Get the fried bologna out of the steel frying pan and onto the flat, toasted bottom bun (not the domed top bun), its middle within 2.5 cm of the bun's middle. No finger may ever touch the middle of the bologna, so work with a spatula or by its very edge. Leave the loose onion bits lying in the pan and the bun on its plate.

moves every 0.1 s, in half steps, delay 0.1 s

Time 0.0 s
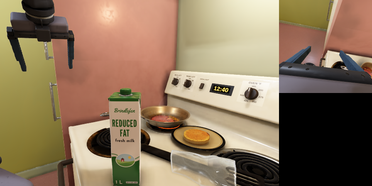C512 R421503381469577556586498552128e404464278

hold
R511504509502504500500
R527510521502512500500
R547518537506522501500
R566524551510528503500
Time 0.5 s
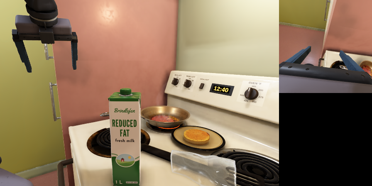C512 R425504384472576559589497546128e404464278

R577526557512532503500
R581524559512534501497
R583520557514534500500
R585516555516534500500
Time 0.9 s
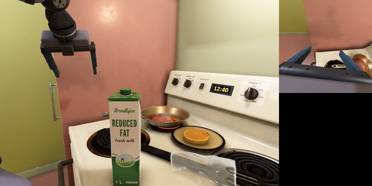C512 R442510397487570570597495523125e407463283

R587512552518532498500
R586506550520530498500
R586500548522530497500
R586496546524530497497
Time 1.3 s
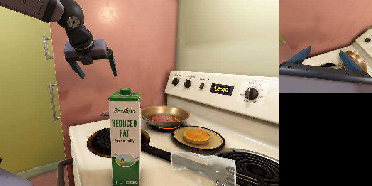C512 R461513408505560580600493499125e411463289

R585494542524530495500
R589492536522530495500
R592492530520532496500
R593496521518532496500
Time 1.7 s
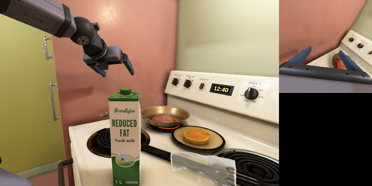C512 R481512416525547585597493476122e416464295

R592502513513534494500
R593508505509536495496
R588516498506536499500
R588524492502536502500
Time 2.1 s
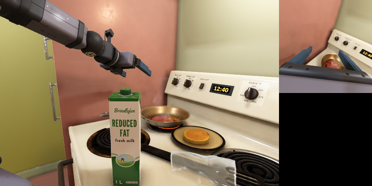C512 R501514418548539579587493451118e421466302

R575524489500532502500
R557528489496526502500
R545530489495522505500
R543540487491524509497
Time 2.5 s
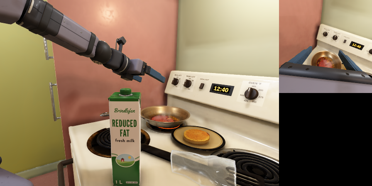C512 R516520416563540566574494433118e426469309

R543558485487526514497
R533570488486522518500
R519572492488518521500
R504566498489512523500
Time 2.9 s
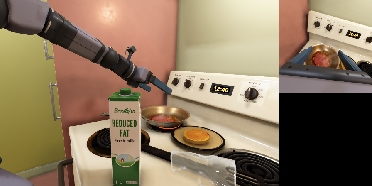C512 R524533413568553550562495422115e431473316

R493558505490506521500
R489546509494502517500
R489532509496500515500
R491518507
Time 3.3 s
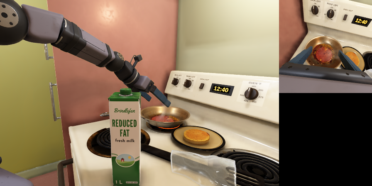C512 R523545414561566544559499419115e435477322

R496508502498500504500
hold
hold
hold
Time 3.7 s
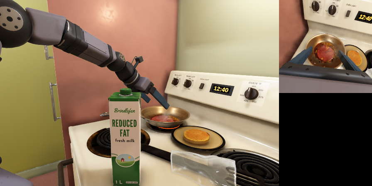C512 R522547414559569543559500419115e436478323

R502510498
R504524498498500502497
R506536497496500504500
R506544497496498504500
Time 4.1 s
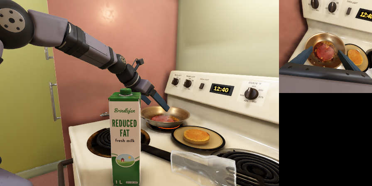C512 R522550414558570542559500419112e437479324

R506546499497498506500
R506544499497498506500
R506538501496500504500
R504530502496500502500
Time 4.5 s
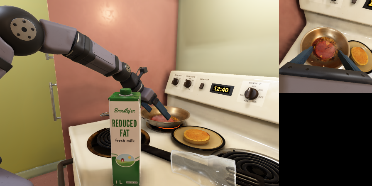C512 R524560414554573541560500420112e440482326

R500516500
R500506500
R500500500
hold
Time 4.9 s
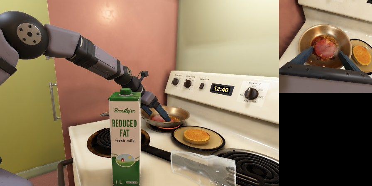C512 R524563414554574540560500420112e441484328

R500500500500500500497
R500504500
R500508502
R502508502
R504508502
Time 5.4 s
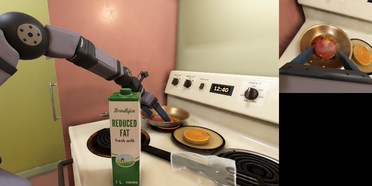C512 R524564414554574540560500420109e442484328

R504508502
R504508502
R504508502
R504510502
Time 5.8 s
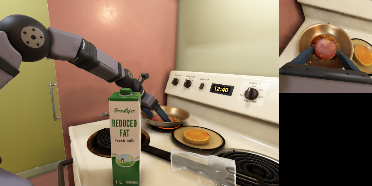C512 R525566414554574540560500420109e442485329

R502510502
R502510502
R500500500
hold
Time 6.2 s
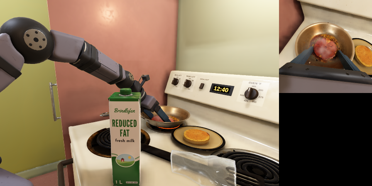C512 R525567414554574540560500420109e443486329

hold
hold
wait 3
R502498502
hold
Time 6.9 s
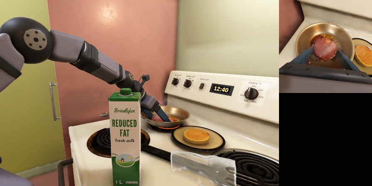C512 R525567414554574540560500420109e443486329

hold
hold
R500500502500500500503
R502502504
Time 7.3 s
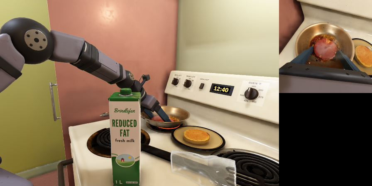C512 R526567415554574540560500420110e443487329

R506502503
R507502505
R507504505
R507506505
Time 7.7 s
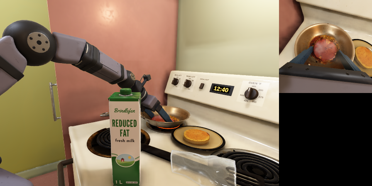C512 R527567416554574540560500420112e444488330

R500502498
R496502496
hold
hold
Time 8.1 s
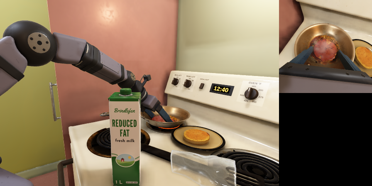C512 R527568416554574540560500420112e444488330

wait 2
R509502507
R516502512500500502480
R513502509
hold
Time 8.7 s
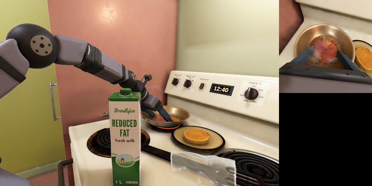C512 R528567417554574540560500420094e445489331

R500502500
R502502500500500500490
R502502500500500500490
R500502500500500500490
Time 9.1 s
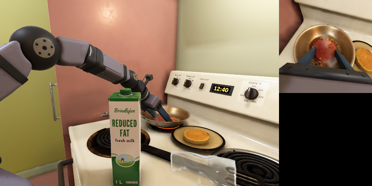C512 R529568417554574540560500420083e446490332

R500502502500500500490
R500502502500500500490
R500502502500500500493
hold
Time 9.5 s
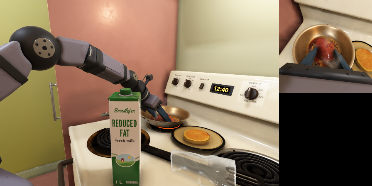C512 R529568417554574540560500420071e446490332

hold
hold
hold
R500500500500500500490
R500500500500500500490
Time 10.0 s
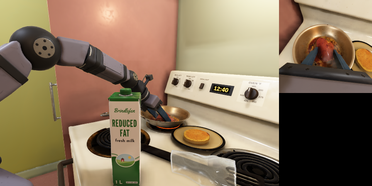C512 R529568417554574540560500420058e446490332

R500500502500500500494
hold
hold
R500500500
R500498500
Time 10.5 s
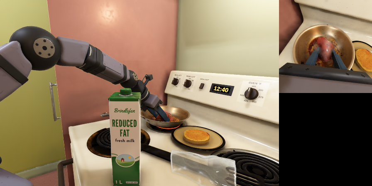C512 R529567417554574540560499420053e445490332

hold
hold
hold
R500496500
R500484500502500500500
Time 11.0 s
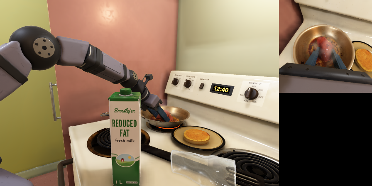C512 R529567417554574540560499420053e445490332

R502472500502500498500
R502460498504500496500
R502452496504502496500
R503448492505502495500
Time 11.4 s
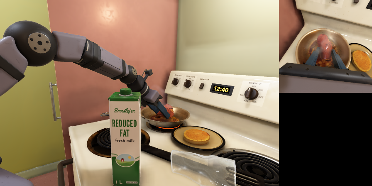C512 R529560417555572541560500420052e444488330

R505450491505502493500
R507460489
R507472489502500496500
R507486491
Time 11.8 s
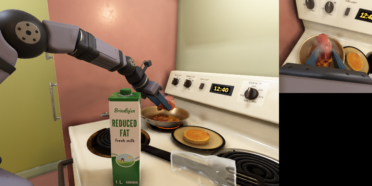C512 R530551415558569543559500419052e442484327

R504494496
hold
hold
R510496483500506502500
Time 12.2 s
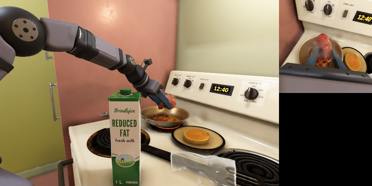C512 R531549414559568543559500419052e442483326

R520490463498512504500
R530488446498518504500
R537490433499522506500
R543494422497524508500
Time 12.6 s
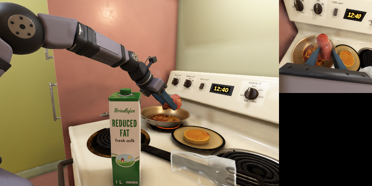C512 R536548405561570536550501414052e442482324

R547500418497526508500
R547514416497526508500
R543526420495526507500
R539540433495526507500
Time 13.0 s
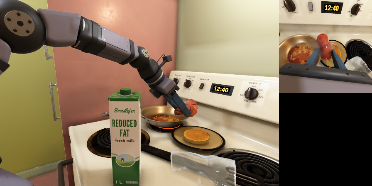C512 R546549387562575523533501405052e445481320

R530550448497524506500
R518552468498518504500
R508546483498514504500
R501526494
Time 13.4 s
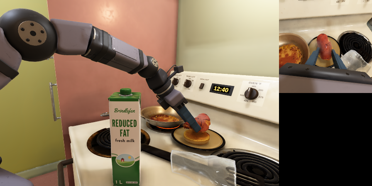C512 R551560377561578511517500401052e450485321

hold
hold
hold
hold
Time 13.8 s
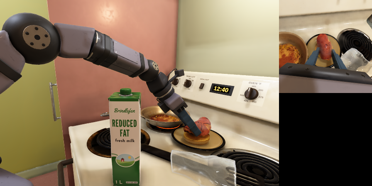C512 R551562377561579509515500401052e451487322

hold
R500498502
hold
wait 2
R502508502
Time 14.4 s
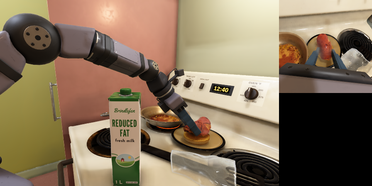C512 R551562377561579509515500401052e451487322

R502514504500500500520
R502512504
R500506502500500500522
hold
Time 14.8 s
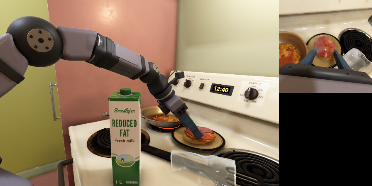C512 R552564378561579509515500401088e452488323

R500502496500500500514
R501500492
R501500492
R501498494
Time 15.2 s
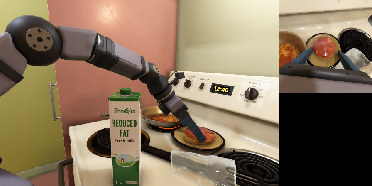C512 R552564377561579509515500401108e452488322

R500494496
R496480496
R491464495
R485446494
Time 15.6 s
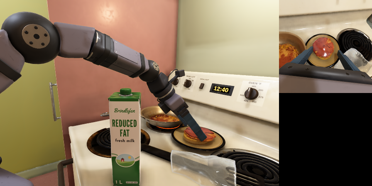C512 R551561376561579509515500401108e451486321

R477436491
R469436490
R465442490
R467452494
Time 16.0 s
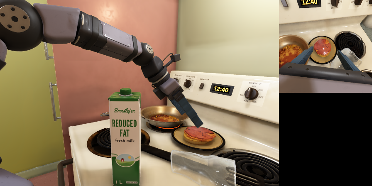C512 R546547374561579510515500401108e446480318

R471466495
R483482496
hold
hold
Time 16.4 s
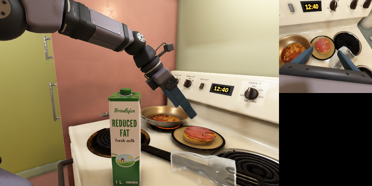C512 R541541373561579509515500401108e441476315

hold
hold
hold
hold
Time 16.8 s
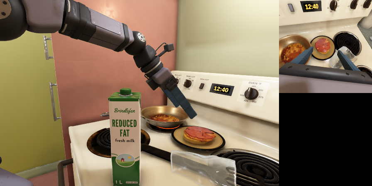C512 R541541373561579509515500401108e441476315

hold
hold
hold
hold
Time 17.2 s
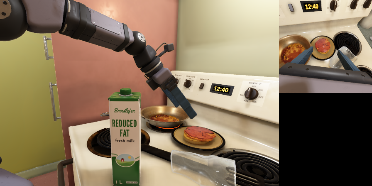C512 R541541373561579509515500401108e441476315

done
